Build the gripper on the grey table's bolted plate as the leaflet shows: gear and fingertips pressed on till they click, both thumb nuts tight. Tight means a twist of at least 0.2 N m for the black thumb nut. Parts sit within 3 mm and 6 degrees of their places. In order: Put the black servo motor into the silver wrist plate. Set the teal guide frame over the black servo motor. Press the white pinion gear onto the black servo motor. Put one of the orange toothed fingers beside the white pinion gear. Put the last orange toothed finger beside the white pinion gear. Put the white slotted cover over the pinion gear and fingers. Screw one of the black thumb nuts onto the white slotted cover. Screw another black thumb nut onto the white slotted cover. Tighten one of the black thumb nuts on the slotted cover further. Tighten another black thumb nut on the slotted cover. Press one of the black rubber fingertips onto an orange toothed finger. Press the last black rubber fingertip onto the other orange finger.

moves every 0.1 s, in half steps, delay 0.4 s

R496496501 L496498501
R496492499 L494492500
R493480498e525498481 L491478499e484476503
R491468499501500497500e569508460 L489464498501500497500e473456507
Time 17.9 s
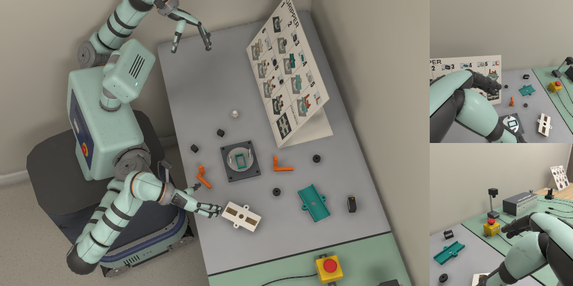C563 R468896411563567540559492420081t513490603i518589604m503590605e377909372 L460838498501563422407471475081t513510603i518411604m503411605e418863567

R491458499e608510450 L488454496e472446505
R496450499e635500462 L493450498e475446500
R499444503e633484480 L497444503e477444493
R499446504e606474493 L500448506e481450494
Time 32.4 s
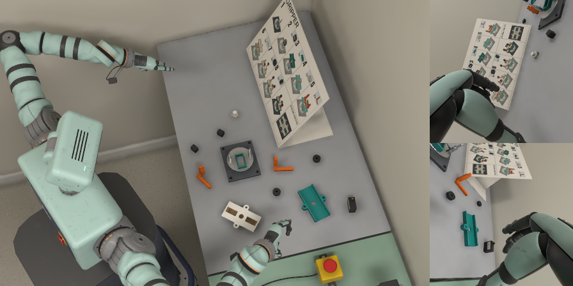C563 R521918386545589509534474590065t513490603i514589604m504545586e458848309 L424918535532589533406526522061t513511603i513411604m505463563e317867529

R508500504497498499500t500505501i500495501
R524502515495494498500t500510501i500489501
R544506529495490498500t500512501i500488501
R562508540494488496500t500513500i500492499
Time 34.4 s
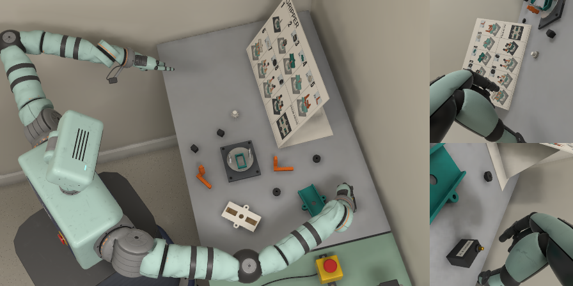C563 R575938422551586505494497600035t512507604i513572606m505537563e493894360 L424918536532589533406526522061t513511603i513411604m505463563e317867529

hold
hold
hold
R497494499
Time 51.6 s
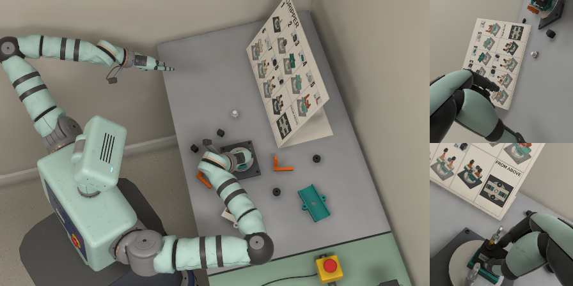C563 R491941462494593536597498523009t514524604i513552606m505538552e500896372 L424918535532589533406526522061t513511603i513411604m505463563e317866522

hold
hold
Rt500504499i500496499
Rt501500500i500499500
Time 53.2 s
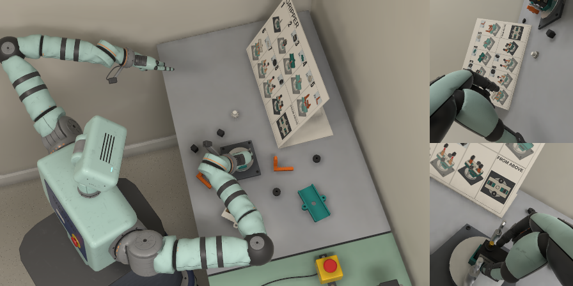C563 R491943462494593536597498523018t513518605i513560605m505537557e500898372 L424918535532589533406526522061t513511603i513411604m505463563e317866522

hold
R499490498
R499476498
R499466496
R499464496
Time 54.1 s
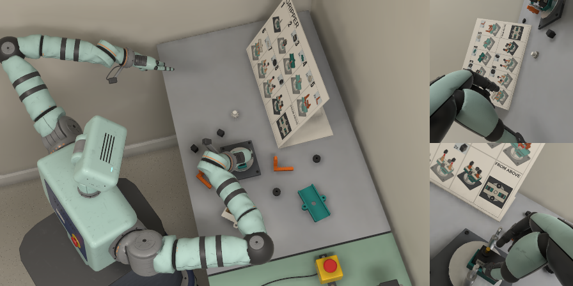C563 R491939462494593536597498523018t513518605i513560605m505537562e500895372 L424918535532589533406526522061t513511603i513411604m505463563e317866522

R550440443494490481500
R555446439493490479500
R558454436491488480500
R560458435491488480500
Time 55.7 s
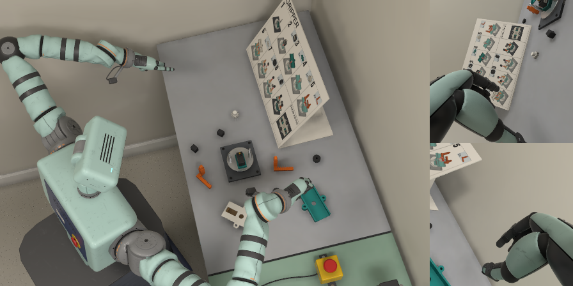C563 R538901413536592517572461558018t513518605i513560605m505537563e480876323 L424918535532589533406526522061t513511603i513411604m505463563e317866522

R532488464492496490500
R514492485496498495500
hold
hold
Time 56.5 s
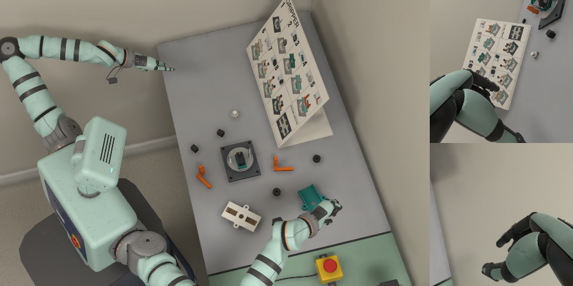C563 R555896395550586510559458569018t513518605i513560605m505537563e473874318 L424918535532589533406526522061t513511603i513411604m505463563e317866522

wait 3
R496490499 L497490499
R495474498e500484500 L495474498e497488503
R494456496501500497500e499468498 L495458498e494478506
R494444496e502466499 L495446498501500497500e493480511
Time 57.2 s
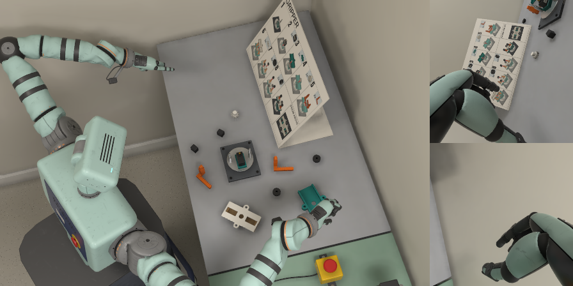C563 R554896395550586509559458569018t513518605i513560605m505537563e473874318 L424918535532589533406526522061t513511603i513411604m505463563e317866522

R495448498e510474503 L493448498e494490513
R498458501e510476503 L498456501e495498516
R501464502e510478503 L501464502e500504519
R503468503e510480505 L501468502e500506517
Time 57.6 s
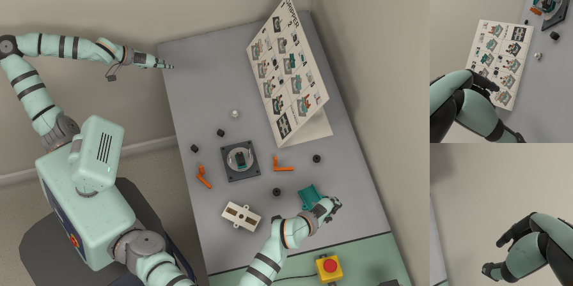C563 R554890395551586510558457569018t513518605i513560605m505537563e472870317 L424913535532589533406526522061t513511603i513411604m505463563e316863522

R503478501498500501500e510486503 L498478501501500502500e501508516
R498494501e507500502 L498492501
hold
hold
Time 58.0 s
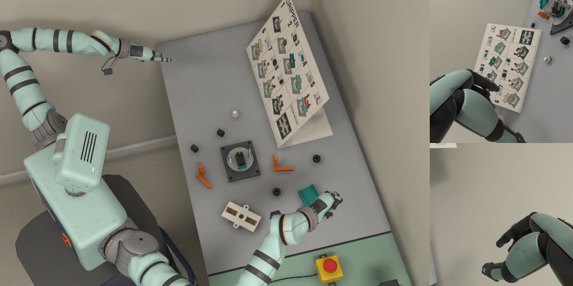C563 R554880395551586510558457569018t513518605i513560605m505537563e473864317 L423903535533588533406527522061t513511603i513411604m505463563e315861525

R500494500
L497496499
R495498504501502502500t500496500i500504500
R492512520503504508500t500490500i500510500
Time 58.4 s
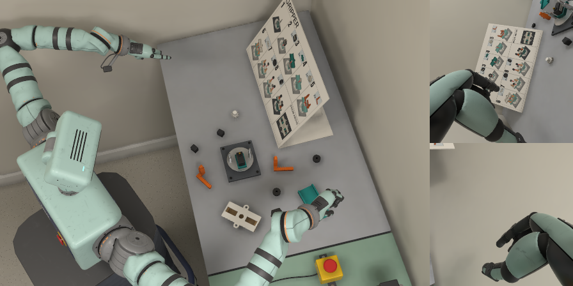C563 R554879395550586509558458570018t513518605i513560605m505537563e474862317 L423901535532589533406526522061t513511603i513411604m505463563e315862527

R490530537503508514500t500485500i500515500
R487550555503512520500t500483500i500517500
R484562565503514522500
R484570565503514522500
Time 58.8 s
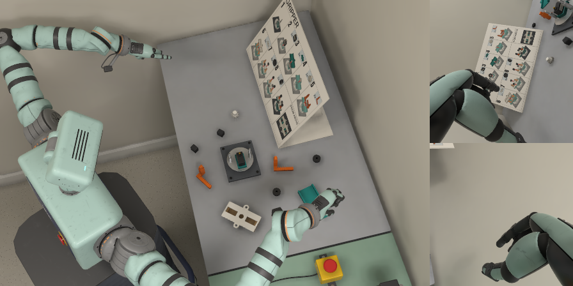C563 R554879396550586509559459569019t513518605i513561605m505537563e475863318 L424901535532589534406526522061t513511603i513411604m505463563e315862527

R483572561503514520500
R485576556501514521500
R486580551501514521500
R488584546500512519500
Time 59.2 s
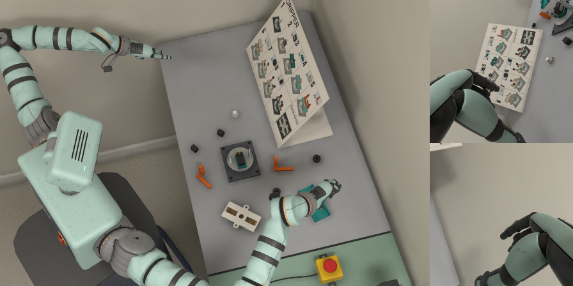C563 R551890407538592507570466563046t513500605i513579605m505537563e482870326 L424901535532589534406526522061t513511603i513411604m505463563e315862527

R490588539498512520500
R492590532498512520500
R493588528498512518500
R496584518497510516500
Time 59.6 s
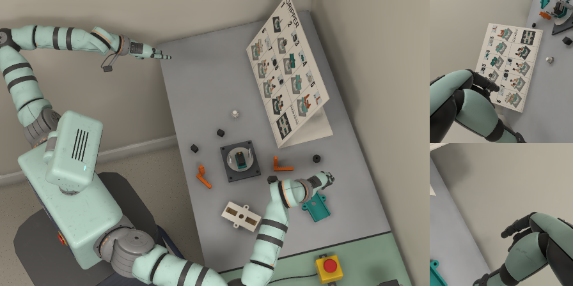C563 R548908420523597505581478554049t513497605i513581605m505537563e489880338 L424900535532589534406526522061t513511603i513411604m505463563e315861527

R497574510498508513500
R497558503499504509500
R498536501499502504500
R497514499
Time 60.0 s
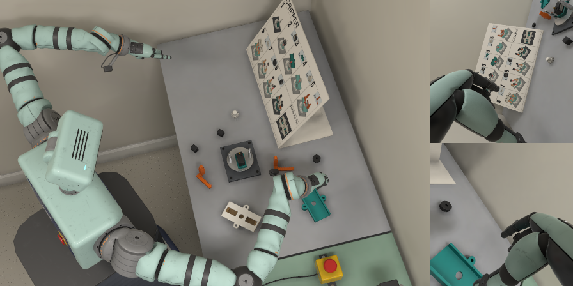C563 R546929428508600502588492546049t513498605i513581605m505537563e492889348 L424901535532589534406526522061t513511603i513411604m505463563e315861527

R497502499
hold
hold
hold
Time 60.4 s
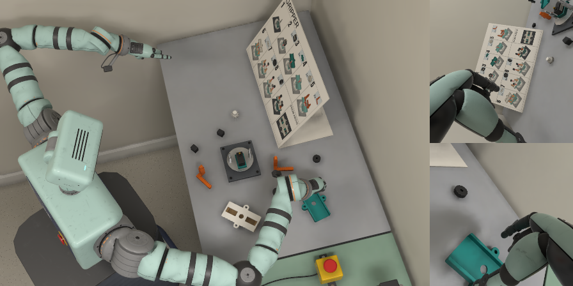C563 R546943430500600501590500543049t513498605i513581605m505537563e491896352 L424900535532589534406526522061t513511603i513411604m505463563e315861527

hold
hold
R499496496
hold
R499496498
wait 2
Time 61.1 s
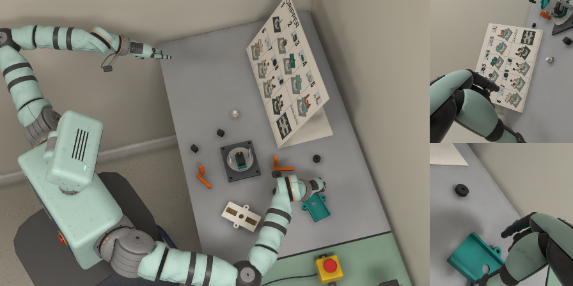C563 R546944430500600501591500543049t513498605i513581605m505537563e491896352 L424901535532589534406526522061t513511603i513411604m505463563e315861527

R497514499498500501500
R497534499
R499538498
R499532498
R497518499
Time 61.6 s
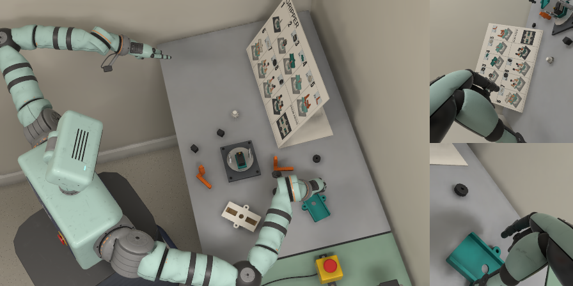C563 R546943430500600501591500543049t513498605i513581605m505537563e491896352 L424900535532589534406526522061t513511603i513411604m505463563e315861527

R497504499
hold
Ri500498500
Rt500504500i500494500
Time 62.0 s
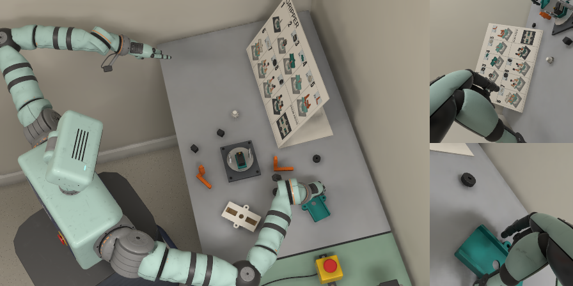C563 R546952430500600500590501543049t513498605i513581605m505537563e491900354 L424901535532589534406526522061t513511603i513411604m505463563e315861527

hold
Ri500495500
Rt500503500i500494500
Rt500503500i500494500
Rt500503500i500495500
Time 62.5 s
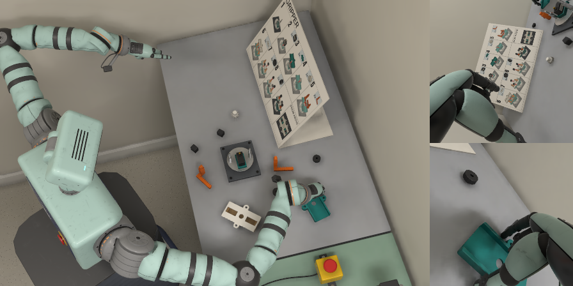C563 R546953430500600500591500543045t513500605i513577605m505537563e490900354 L424900535532589534406526522061t513511603i513411604m505463563e315861527

Rt500503500i500495500
Rt499500500i500498500
Rt500504500i500494500m500500499
Rt501509500i501490499m500500497
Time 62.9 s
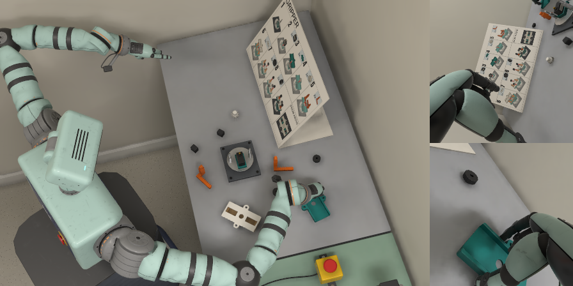C563 R546953430500600500591500543039t513503605i513571605m505537563e490900354 L424900535532589534406526522061t513511603i513411604m505463563e315861527

Rt501511500i500490499
Rt501512500i501489499m500500497
R499492498m500500497
R499484498i501489499e505488502
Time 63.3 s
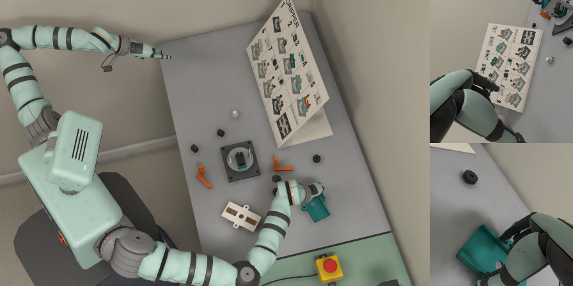C563 R546953430500600500591500543037t512503605i513569605m505537562e490900354 L424900535532589534406526522061t513511603i513411604m505463563e315861527

R497472499m500500497
R497464499
R499470498
Rm500500498
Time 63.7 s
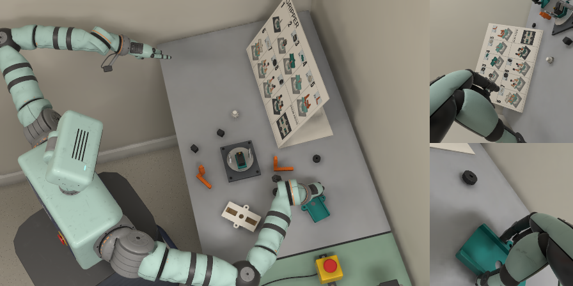C563 R546952430500600500591500543036t513504605i513568605m505537558e491900354 L424900535532589534406526522061t513511603i513411604m505463563e315861527

hold
hold
R497496499m500501498
hold
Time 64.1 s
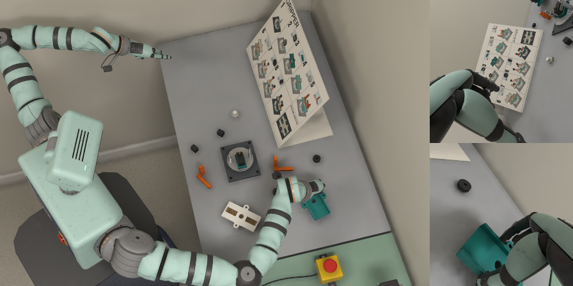C563 R546946430500600500591500542036t513504605i513568605m505537556e491896353 L424900535532589534406526522061t513511603i513411604m505463563e315861527

R491482503500502500500
R482462510498504501500
R464450525498506501500
R442450539497508499500
R428454550496508499500
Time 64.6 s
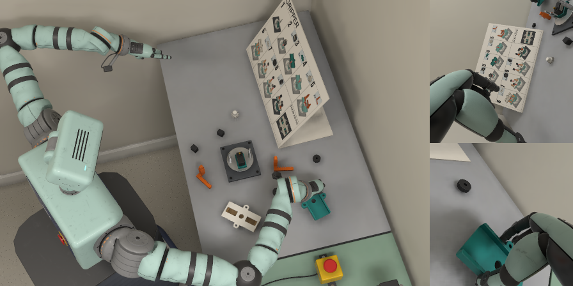C563 R546946430500600500591500542036t513504605i513568605m505538553e491896353 L424900535532589534406526522061t513511603i513411604m505463563e315861527

R421460554496508499500
R418468556496508499500
R418474556496510501500
R418476556496510501500
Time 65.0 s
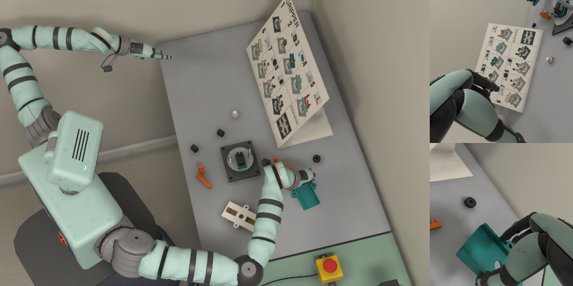C563 R536936437500600498593501538036t513504605i513568605m505538553e493893355 L424900535532589534406526522061t513511603i513411604m505463563e315861527

R418480556496508499500
R418484558496508499500
R418486558497510499500
R421490553497508499500
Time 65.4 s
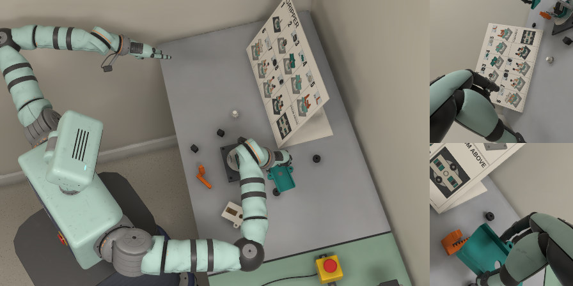C563 R518930449500600495595501531036t513504605i513568605m505538553e494891367 L424901535532589534406526522061t513511603i513411604m505463563e315861527

R430498547498508501500
R445506536498506501500
R463512521498504501500
R480508509
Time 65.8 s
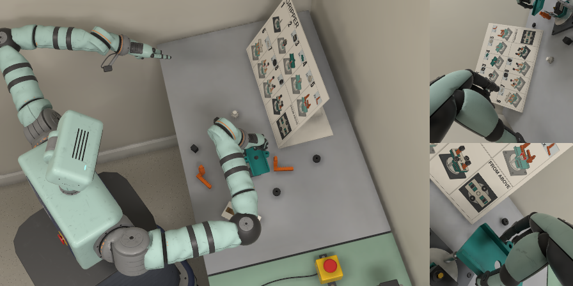C563 R500927462501600493597501524036t513504605i513568605m505538553e492888384 L424901536532589534406526522061t513511603i513411604m505463563e315861527

hold
R499498498
hold
hold
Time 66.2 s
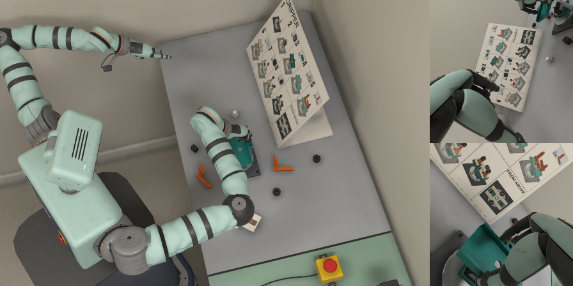C563 R490929470501600491598501520036t513504605i513568605m505538553e488886396 L423901536532589534406526522061t513511603i513411604m505463563e315861527

R499500496
R498504494
R501506496499500498500
R501504496
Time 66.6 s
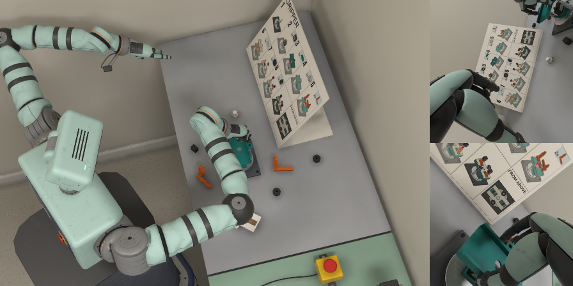C563 R489930470500600491598501520036t513504605i513568605m505538553e488886397 L424900536532589534406526522061t513511603i513411604m505463563e315861527

R499504496
R499504498
R499504498
R499504496
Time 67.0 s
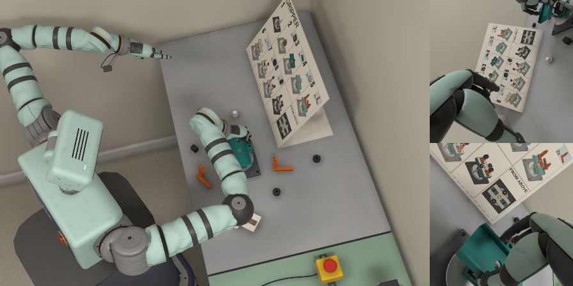C563 R489931470501600491598501520036t513504605i513568605m505538553e488887397 L424901536532589534406526522061t513511603i513411604m505463563e315861527

R499504496
hold
hold
R499498496504500501500
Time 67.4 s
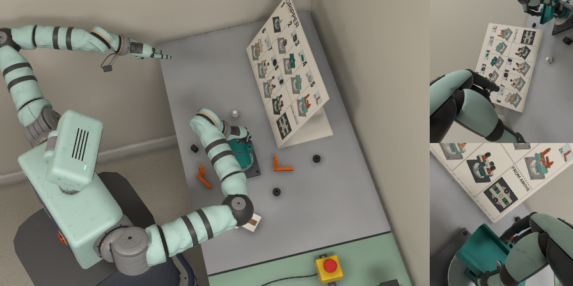C563 R489933470501600491598501520036t513504605i513568605m505538553e488888397 L424901536532589534406526522061t513511603i513411604m505463563e315861527

R499500496507500502500
R501504496505500502500
R501510496503500501500
R499514498
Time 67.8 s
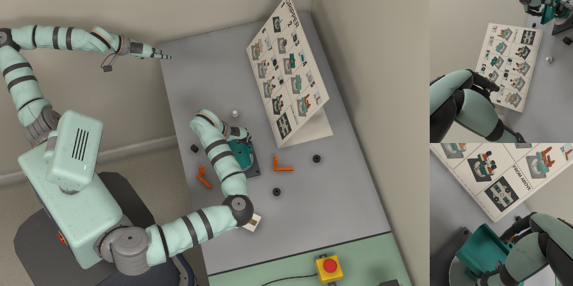C563 R489934470501600492598501520036t513504605i513568605m505538553e488889396 L424901536532589534406526522061t513511603i513411604m505463563e315861527

R497514499
R499510496
R499508498t500509500i500492499
Rt500503500i500497500
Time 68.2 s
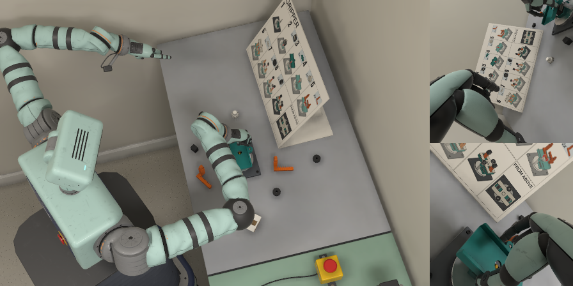C563 R489936470500600494598501520036t513504605i513568605m505538553e488890395 L424901536532589534406526522061t513511603i513411604m505463563e315861527

R499498496t500499500i500501500
Ri501501500
Rt500498500i500502500
Rt500497500i500502500
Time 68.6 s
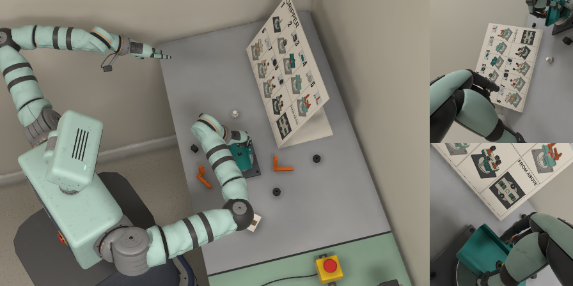C563 R489939470500600494598501520037t512504605i512568605m505538553e488892395 L424900536532589534406526522061t513511603i513411604m505463563e315861527

Rt500495500i500506500m500500501
Rt500497500i500507500m500499505
Rt501500500
Rt500503500m500500505
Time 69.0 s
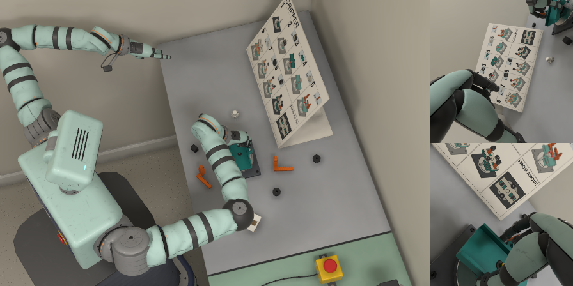C563 R489939470500600494598501520040t512501605i513571605m505538553e488892395 L424901536532589534406526522061t513511603i513411604m505463563e315861527

Rm500500505
hold
Rm500499503
hold
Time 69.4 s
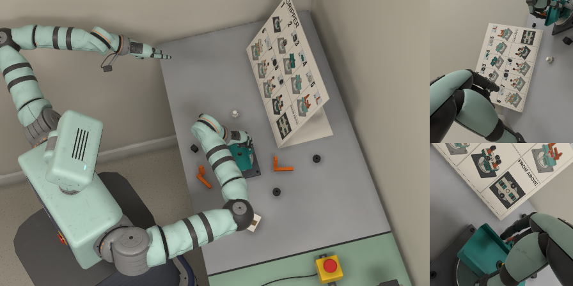C563 R489939470500600494598501520045t513499605i513577605m505537558e488892395 L424901536532589534406526522061t513511603i513411604m505463563e315861527

Rm500500501
R499494498
R499482498
R499470496
R501466496
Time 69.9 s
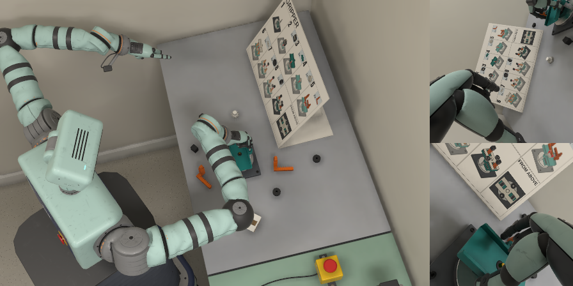C563 R489939470500600494598501520043t512501605i513577605m505536562e488892395 L424901536532589534406526522061t513511603i513411604m505463563e315861527

R499468503502498499500t500502500i500497500
R495476529506488498500t500508500i500491500
R494486555509478497500t500511500i500488500
R492498575511472496500t500510500i500488500
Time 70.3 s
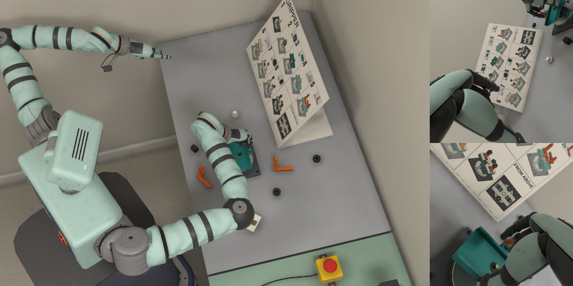C563 R489935470500600494598501521044t512501605i513577605m505537562e488890395 L424901536532589534406526522061t513511603i513411604m505463563e315861527

R489508586511466496500t500509500i500493500
R491516590508464497500t500508500i500495500
R491520592504464499500t500499500i500498500
R491524585502468499500t501503499i501492499m500500499
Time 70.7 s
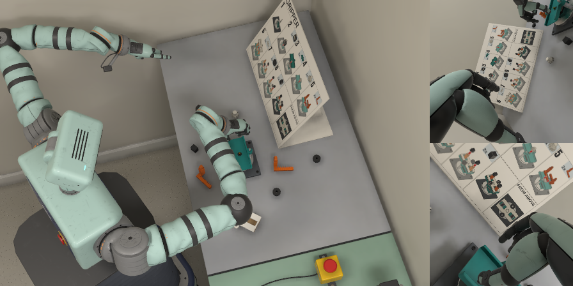C563 R489931479502600499595498532031t512509605i513568605m505537562e487889398 L424901536532589534406526522061t513511603i513411604m505463563e315861527

R493528572499472503500t501503500i500498500m499500500
R496528550497478503500i500498500m499500500
R497526528499484503500t500501500i499502500m500500501
R499516509t500501500
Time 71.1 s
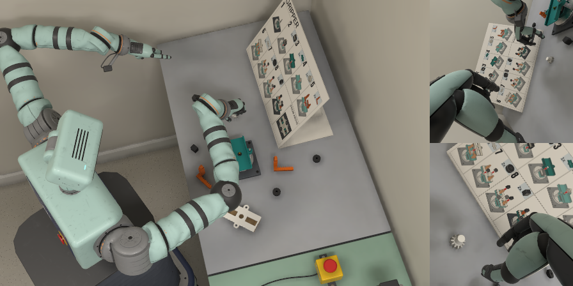C563 R487935500502600502583497555022t512515605i513561605m505537562e480893409 L424901536532589534406526522061t513511603i513411604m505463563e315861527

R499504498502498499500
hold
hold
R499516498
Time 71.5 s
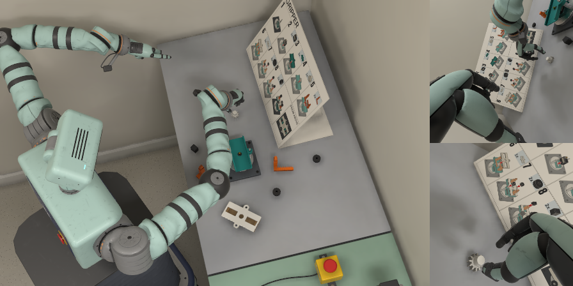C563 R486942510499600499575501567017t513518604i513559605m505537562e472894419 L423901536532589534406526522061t513511603i513411604m505463563e315861527

R499536496
R499536496
R501528496
R499514496
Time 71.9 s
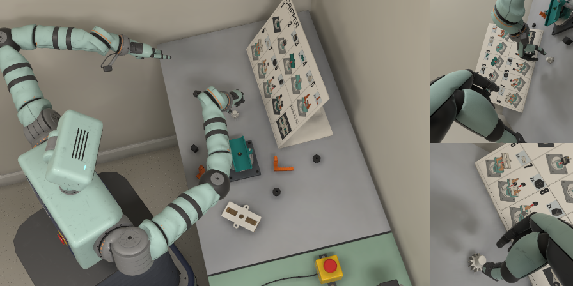C563 R486943510500600500574500567017t513519604i512560605m505537563e471895419 L424900536532589534406526522061t513511603i513411604m505463563e315861527

hold
hold
Rt500503500i500498500
Rt500505500i500496500
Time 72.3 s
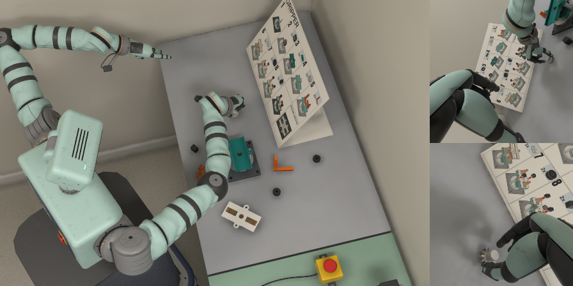C563 R486951510500600500574500567017t513519604i512560605m505537563e470899419 L424901536532589534406526522061t513511603i513411604m505463563e315861527

hold
Rt499505500i500496500
Ri500496500
Rt500504500i500496500
Rt500504500i500496500
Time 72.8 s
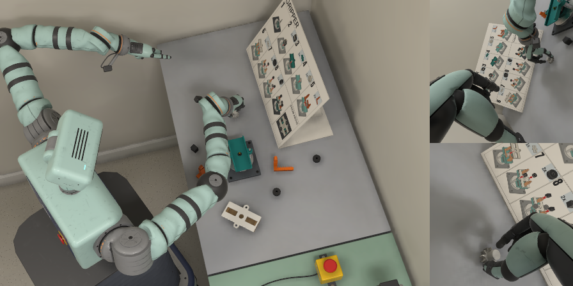C563 R486951510500600500574500567012t513522604i513557605m505537563e470899419 L424901536532589534406526522061t513511603i513411604m505463563e315861527

Rt500504500i500496500
Rt500505500i500496500
Rt500503499i500498499m500500499
Rt501506498i501494498m500500498
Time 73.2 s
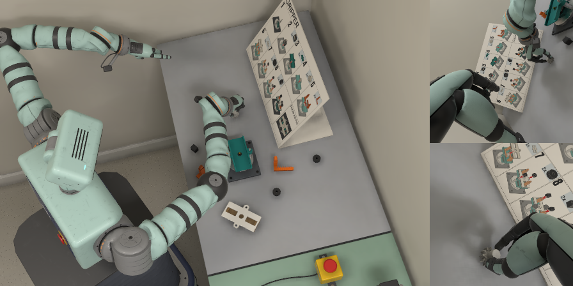C563 R486951510500600500574500567006t513527605i513553605m505537563e470899419 L424901536532589534406526522061t513511603i513411604m505463563e315861527

Rt501508497i501492497m500500497
hold
R499488496i501492498m500500497
R499480496
R499470496m500500497
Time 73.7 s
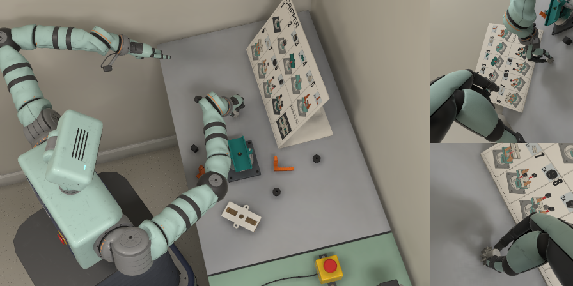C563 R486951510500600500574500567003t513529605i513552605m505537562e470899419 L424901536532589534406526522061t513511603i513411604m505463563e315861527

R499464496e505478502
R499474498
Rt501508498m500500497
hold
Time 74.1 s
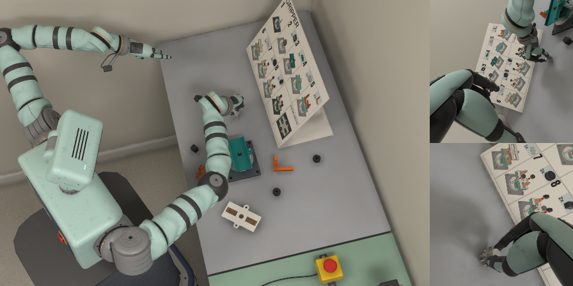C563 R486949510500600500574500567002t513529604i513551605m505537559e470898419 L424901536532589534406526522061t513511603i513411604m505463563e315861527

hold
R501476485m500501498
R500456470
R503450446
